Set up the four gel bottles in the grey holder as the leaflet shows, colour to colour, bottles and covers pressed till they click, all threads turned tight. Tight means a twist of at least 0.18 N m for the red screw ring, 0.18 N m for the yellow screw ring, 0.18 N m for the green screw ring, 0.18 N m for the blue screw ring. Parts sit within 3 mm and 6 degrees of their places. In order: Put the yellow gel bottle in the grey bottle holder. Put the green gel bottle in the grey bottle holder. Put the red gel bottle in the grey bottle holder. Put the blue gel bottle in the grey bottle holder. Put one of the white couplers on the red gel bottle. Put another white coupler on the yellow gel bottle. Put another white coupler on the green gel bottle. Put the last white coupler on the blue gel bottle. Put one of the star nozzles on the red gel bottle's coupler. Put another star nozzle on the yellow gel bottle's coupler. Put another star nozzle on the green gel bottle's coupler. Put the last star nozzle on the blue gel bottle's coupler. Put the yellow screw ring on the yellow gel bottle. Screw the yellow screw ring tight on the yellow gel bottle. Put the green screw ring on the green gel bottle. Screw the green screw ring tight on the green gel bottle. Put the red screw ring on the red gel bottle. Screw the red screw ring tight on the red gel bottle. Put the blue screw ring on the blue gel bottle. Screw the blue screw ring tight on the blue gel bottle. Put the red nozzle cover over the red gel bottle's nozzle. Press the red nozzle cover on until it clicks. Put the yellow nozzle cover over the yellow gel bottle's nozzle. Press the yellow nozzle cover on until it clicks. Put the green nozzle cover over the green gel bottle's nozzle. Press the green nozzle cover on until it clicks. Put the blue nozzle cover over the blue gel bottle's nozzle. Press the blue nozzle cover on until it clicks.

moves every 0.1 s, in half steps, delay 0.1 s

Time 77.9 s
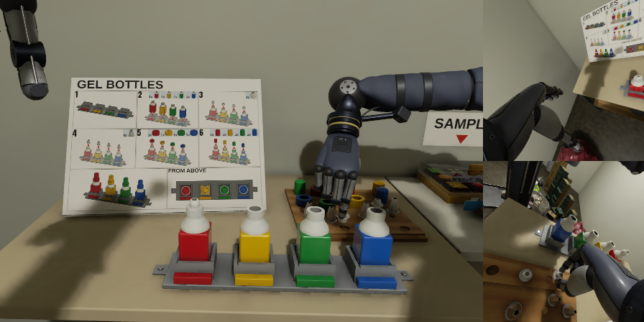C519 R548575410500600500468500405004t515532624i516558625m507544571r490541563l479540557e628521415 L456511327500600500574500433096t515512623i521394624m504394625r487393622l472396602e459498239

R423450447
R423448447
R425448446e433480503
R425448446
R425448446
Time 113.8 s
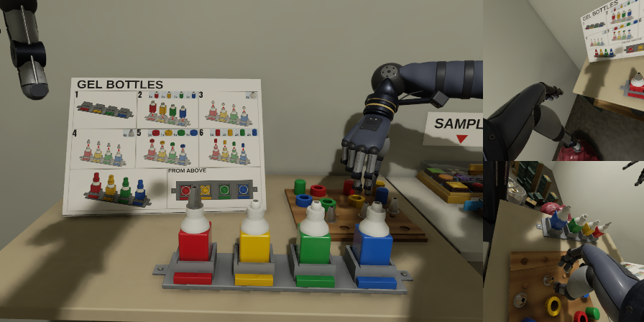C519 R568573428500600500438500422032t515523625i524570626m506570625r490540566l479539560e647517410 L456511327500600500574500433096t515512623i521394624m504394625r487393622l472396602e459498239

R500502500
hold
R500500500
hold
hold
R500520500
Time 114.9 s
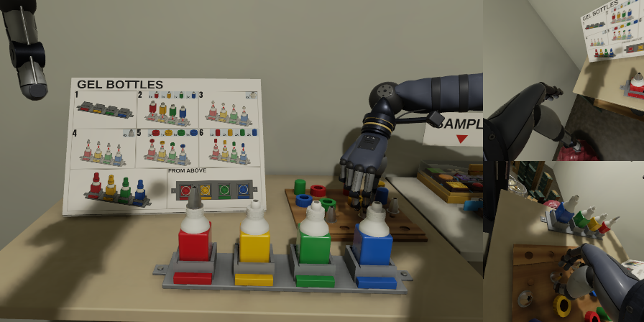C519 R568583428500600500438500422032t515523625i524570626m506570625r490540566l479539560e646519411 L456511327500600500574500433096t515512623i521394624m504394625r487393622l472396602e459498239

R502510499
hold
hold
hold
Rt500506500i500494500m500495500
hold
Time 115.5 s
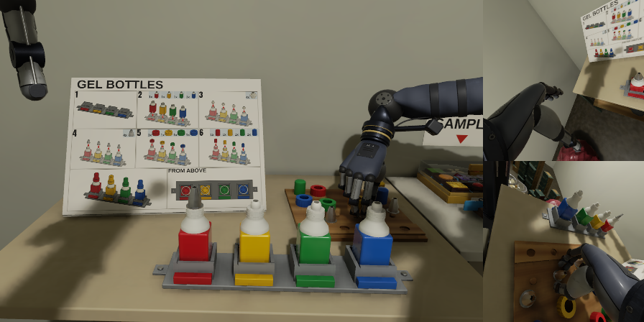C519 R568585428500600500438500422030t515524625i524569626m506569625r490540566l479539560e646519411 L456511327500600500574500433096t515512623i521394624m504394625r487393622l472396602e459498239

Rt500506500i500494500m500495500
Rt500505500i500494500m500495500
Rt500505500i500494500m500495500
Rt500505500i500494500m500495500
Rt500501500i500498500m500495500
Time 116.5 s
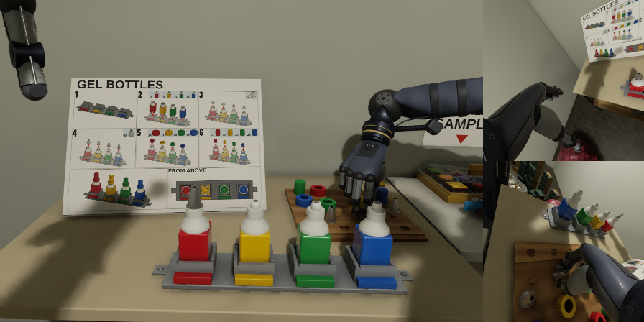C519 R568585428500600500438500422011t515533624i524559626m506560625r490540564l479539558e646519411 L456511327500600500574500433096t515512623i521394624m504394625r487393622l472396602e459498239

Rr500500497l501501497
Rr500500497
Ri498492497r500500497l500500498
Rr500501497l500500498
hold
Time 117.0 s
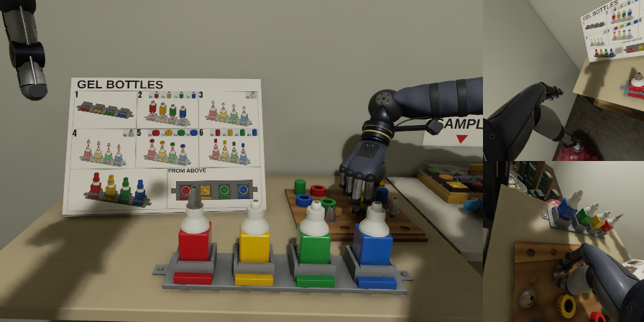C519 R568585428500600500438500422011t515533624i524559626m506560625r490541559l479540554e646519411 L456511327500600500574500433096t515512623i521394624m504394625r487393622l472396602e459498239

R497490499r500501497l500501498
R492474495
R476460482
R451458460r500501499l500501499
R431458444
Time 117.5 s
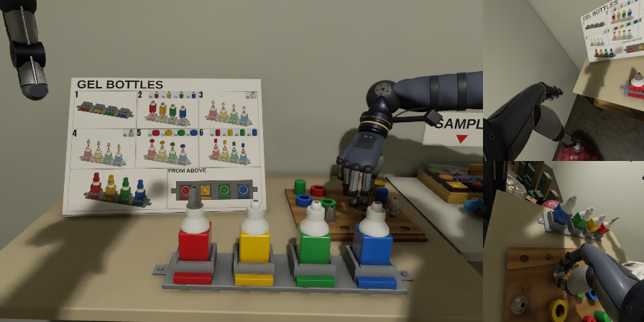C519 R564579425500600500437500422011t515533624i524559626m506560625r490541557l478541552e645518411 L456511327500600500574500433096t515512623i521394624m504394625r487393622l472396602e459498239

R423458443
R423458443e456494514
R425458441e454492513
R426458440e447488513
R425456441
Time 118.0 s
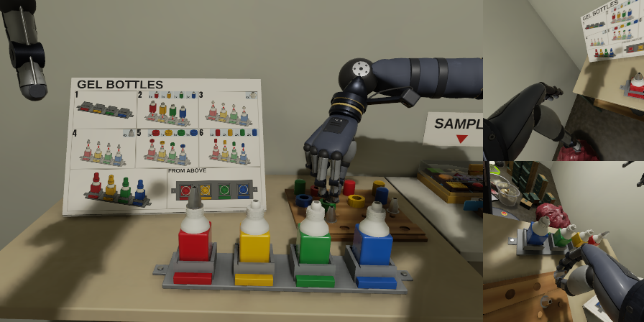C519 R542567408500600500438500422011t515533624i524559626m506560625r490542556l478541551e631517415 L456511327500600500574500433096t515512623i521394624m504394625r487393622l472396602e459498239

R425458441
R426458443
R426456443
R426458443e429480500
R425460441e424476496
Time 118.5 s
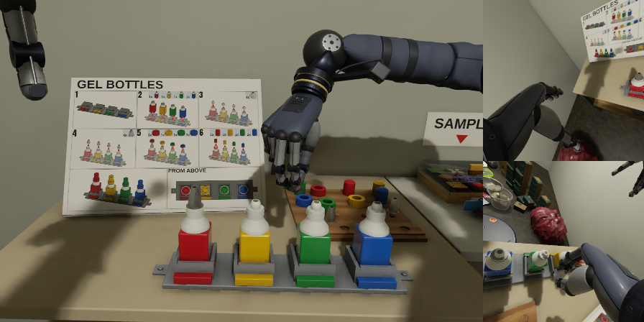C519 R523556394501600500438500422011t515533624i524559626m506560625r490542556l478541551e616515417 L456511327500600500574500433096t515512623i521394624m504394625r487393622l472396602e459498239

R426460443e426478493
R442478454
R467508474
R487522491
R499514498
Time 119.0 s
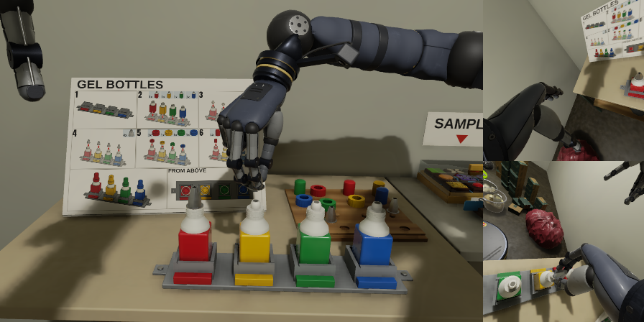C519 R508552382501600500438500422011t515533624i524559626m506560625r490542556l478541551e598511415 L456511327500600500574500433096t515512623i521394624m504394625r487393622l472396602e459498239

hold
hold
R500500500
hold
hold
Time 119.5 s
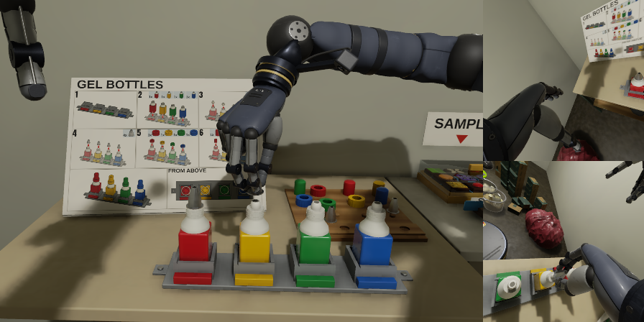C519 R508553382500600500438500422011t515533624i524559626m506560625r490542556l478541551e598512415 L456511327500600500574500433096t515512623i521394624m504394625r487393622l472396602e459498239

hold
hold
R502508499
R502518499
R502522499
R502520499
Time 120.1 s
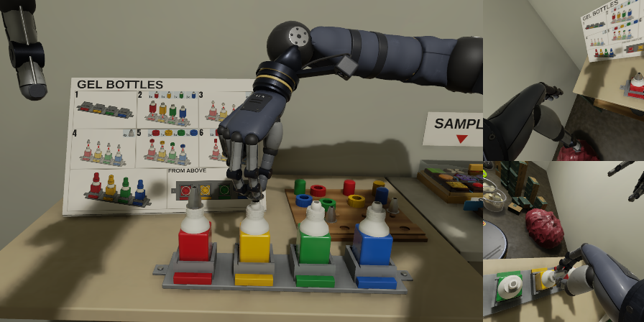C519 R509556382500600500438500422011t515533624i524559626m506560625r490542556l478541551e599513415 L456511327500600500574500433096t515512623i521394624m504394625r487393622l472396602e459498239

R500516500
R500512500
Rt502512497m500494498r499501499
R500502500
hold
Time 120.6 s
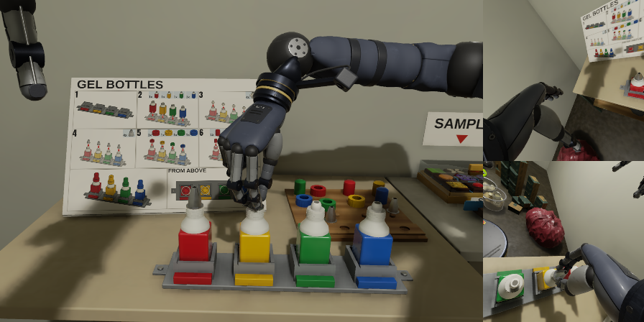C519 R509559382500600500438500422011t515533625i524559626m507560625r490543556l478541551e599515415 L456511327500600500574500433096t515512623i521394624m504394625r487393622l472396602e459498239

hold
Rt502510497i499495498m499496498
Rt501503499i500498499m500499499
Rt500499500i500501500m500501500
Rt500498500i500502500m500502500
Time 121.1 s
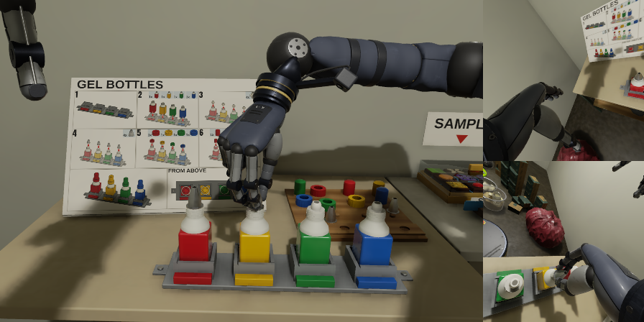C519 R508559382500600500438500422013t515532625i524560626m506560625r490543556l478541551e599515415 L456511327500600500574500433096t515512623i521394624m504394625r487393622l472396602e459498239

Rt500497500i500503500m500503500
Rt500496500i500504500m500504500
Rt500492500i500509500m500509500r500498504l500499502
Rt500494500i499508500r500499504l501498505
Rr500498507l500499504
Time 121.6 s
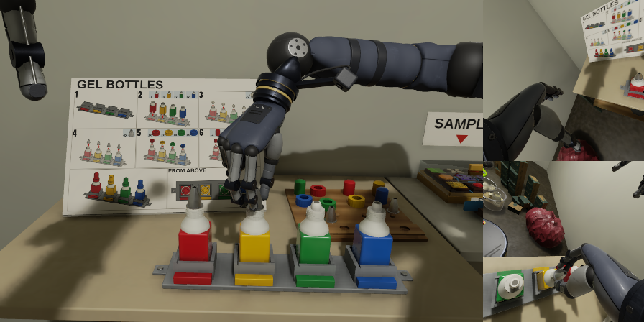C519 R508559382500600500438500422030t515524625i524569626m506569625r490541559l478540553e599515415 L456511327500600500574500433096t515512623i521394624m504394625r487393622l472396602e459498239

hold
Rr500501503l500500502
Rr500500502
Rr500500502l501500502
hold
Rr500500502l501500502
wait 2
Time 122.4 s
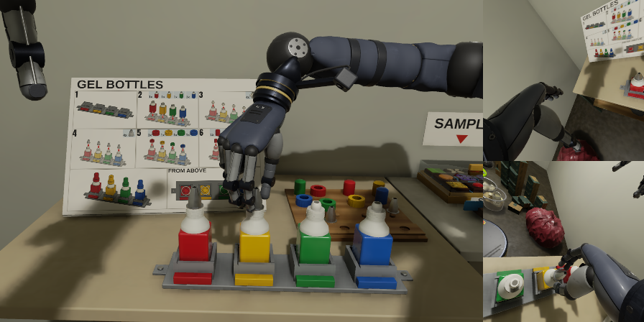C519 R508559382500600500438500422033t515523625i523571626m506571625r490541566l479540559e599515415 L456511327500600500574500433096t515512623i521394624m504394625r487393622l472396602e459498239

R503478501l500499501
R507454503500502500500
R521440515501508502500e526468507
R542442528500514500500e553468509
R562462541500520500500e575480509
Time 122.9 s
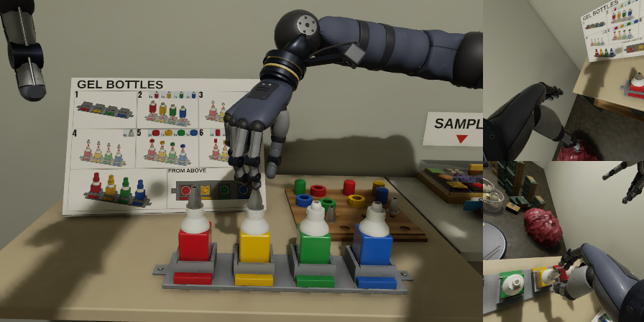C519 R513547385500600500433500426033t515523625i523571626m506571625r490541567l478539560e605509416 L456511327500600500574500433096t515512623i521394624m504394625r487393622l472396602e459498239

R576488551500524500500e594494506
R583506556500526500500
R583512556499526498500
R582514554499526498500
R582514554500528500500
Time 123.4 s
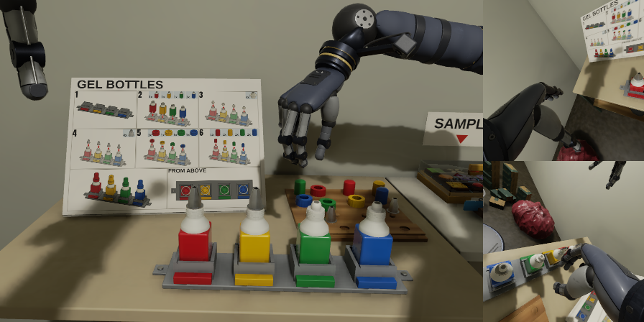C519 R535548400500600500417500444033t515523625i523571626m506571625r490541567l478539560e632510415 L456511327500600500574500433096t515512623i521394624m504394625r487393622l472396602e459498239

R583514556500528500500
R582512557500526500500
R582514557500526500500
R582514557502526499500
R582514554501526497500
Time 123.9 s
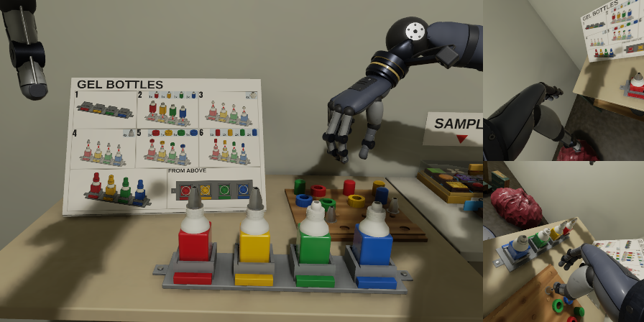C519 R558552415499600500406499467033t515523625i523571626m506571625r490541567l478539560e656511406 L456511327500600500574500433096t515512623i521394624m504394625r487393622l472396602e459498239

R582512554499526498500
R582516554500526500500
R579520554500526500500
R569534548500524500500
R556548540500520500500
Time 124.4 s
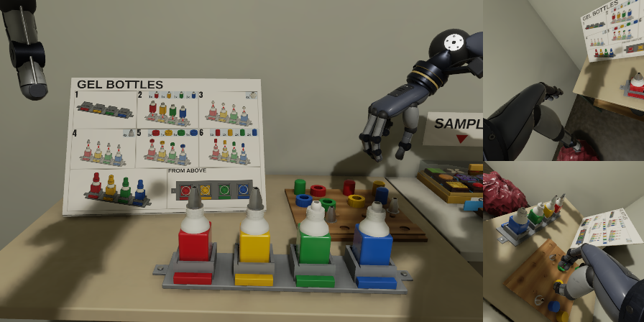C519 R578556429499600500401499489033t515523625i523571626m506571625r490541567l478539560e669510397 L456511327500600500574500433096t515512623i521394624m504394625r487393622l472396602e459498239

R541562526502512499500
R524568515502508499500
R510556508
R504538502
R500520500
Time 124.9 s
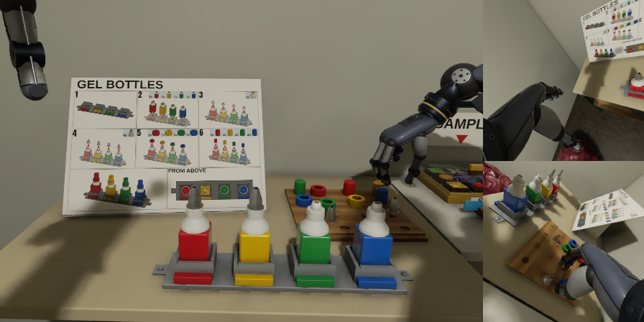C519 R586572434500600500400500498033t515523625i523571626m506571625r490541567l478539560e673509393 L456511327500600500574500433096t515512623i521394624m504394625r487393622l472396602e459498239

R500506500500500500500
hold
hold
hold
R498520501
R498538501
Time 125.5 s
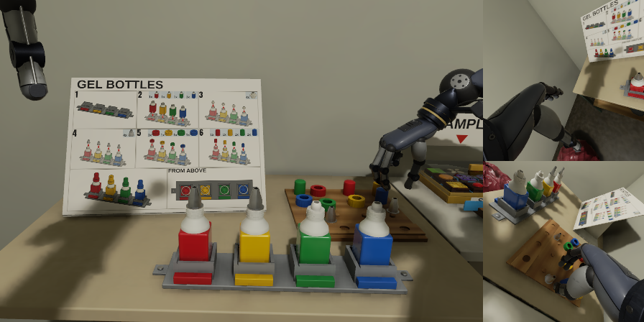C519 R586574434500600500400500498033t515523625i523571626m506571625r490541567l478539560e673509394 L456511327500600500574500433096t515512623i521394624m504394625r487393622l472396602e459498239

R499546498
R500544500
R500534500
R500522500
hold
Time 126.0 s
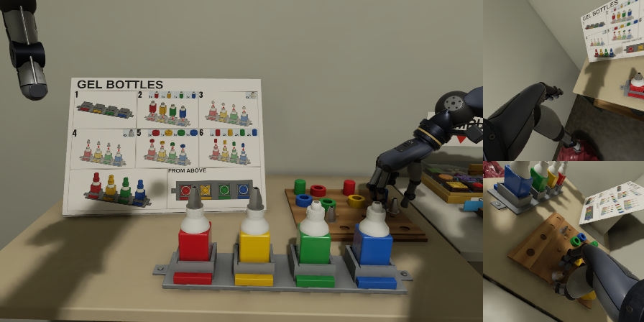C519 R585585434500600500400500498033t515523625i523571626m506571625r490541567l478539560e671511396 L456511327500600500574500433096t515512623i521394624m504394625r487393622l472396602e459498239

hold
hold
Rt500507500i500494500m500495500
R500500500
Rt500506500i500494500m500495500
Rt500505500i500494500m500495500
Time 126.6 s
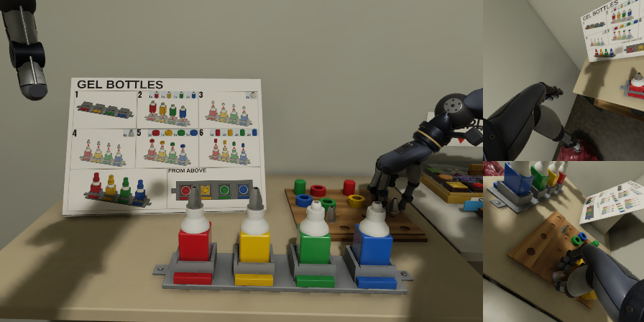C519 R585585434500600500400500498021t515529625i523565626m506566625r490541567l478539560e671511396 L456511327500600500574500433096t515512623i521394624m504394625r487393622l472396602e459498239

Rt500505500i500494500m500495500
Rt500506500i500494500m500495500
Rt500501500i500499500m500495500
Ri500499499m500495500
Rt501505499i500496499m500499500
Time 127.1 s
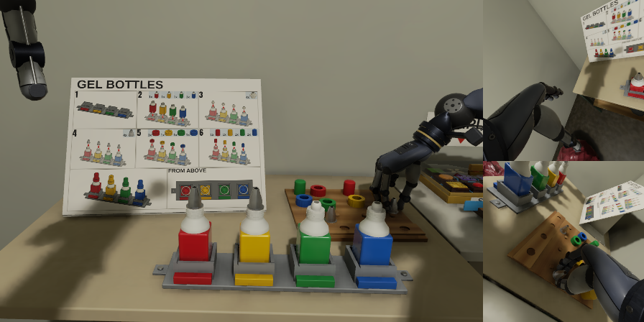C519 R585585434500600500400500498014t514531625i524561626m506559626r490541567l478539560e671511396 L456511327500600500574500433096t515512623i521394624m504394625r487393622l472396602e459498239

Rt501510498i499494499m500499499r500500499l501500499
Rt501514496i499493498m500498498r500500497l501500497
Rm500497498
Ri499492497m500496498r500500497l501500497
Rt502510497r500500497l501501497
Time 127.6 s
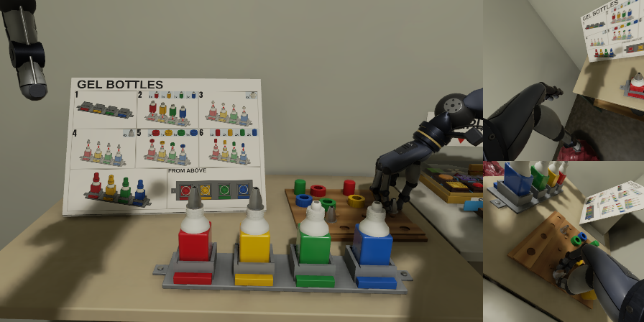C519 R585585434500600500400500498011t514534625i525561626m506559625r490540564l479539557e671511396 L456511327500600500574500433096t515512623i521394624m504394625r487393622l472396602e459498239

Rt502511497r500500497
Ri498492498r500500497l500500498
Rt503512497r500500497l500500498
R500490500l500500498
R500470500i498491497r500501497l500501498
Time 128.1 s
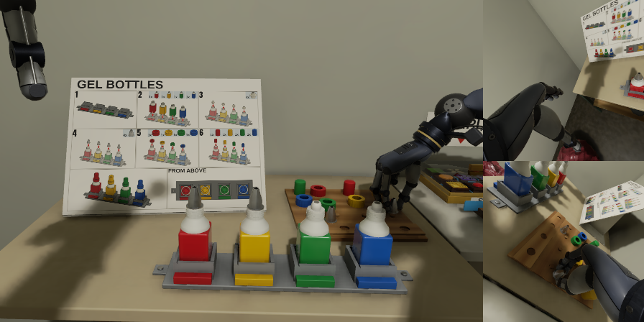C519 R585585434500600500400500498011t514534625i525561626m506559625r490540559l479540553e671511396 L456511327500600500574500433096t515512623i521394624m504394625r487393622l472396602e459498239

R500448500t502512496
R499430498l500501499
R497420495t502513496r500501499l500501499
R492418491
R478422481
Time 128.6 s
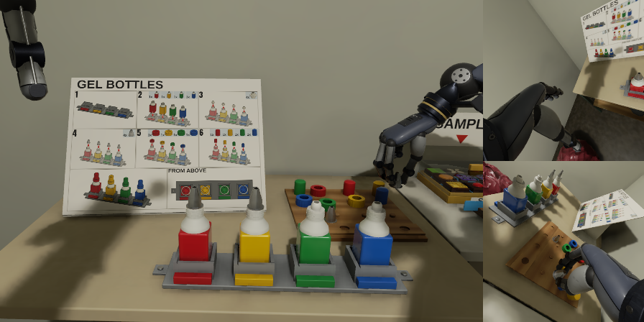C519 R585566433500600501400500498011t514534625i525560626m506559625r490542557l478541551e674509393 L456511327500600500574500433096t515512623i521394624m504394625r487393622l472396602e459498239

R463432464r499501499
R449448450
R438464440
R432478434
R430488431
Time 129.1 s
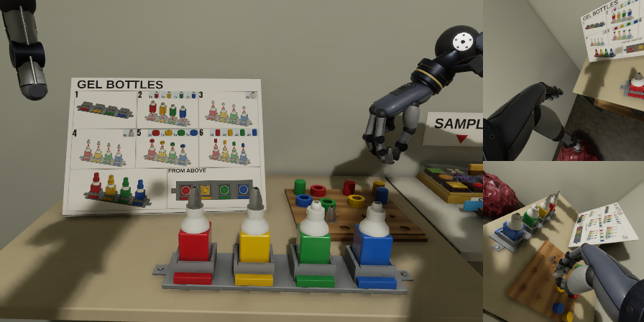C519 R570553420500600501400500498011t514534625i525560626m506559625r489542556l478541551e669510397 L456511327500600500574500433096t515512623i521394624m504394625r487393622l472396602e459498239

R429490429e453502535
R428490428e447496539 Le502494496
R428490428 Le499504503
R427488430
R427492430
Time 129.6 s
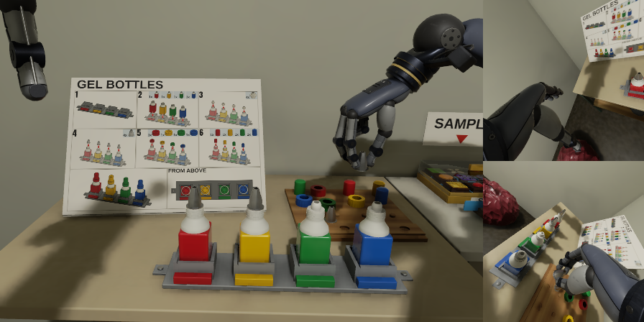C519 R550550400500600501400500498011t514534625i525560626m506559625r489542556l478541551e654509408 L456511327500600500574500433096t515512623i521394624m504394625r487393622l472396602e459498239

R429492429
R429490429t503513496i497491497r500501500
R430492431
R447506446
R473524472
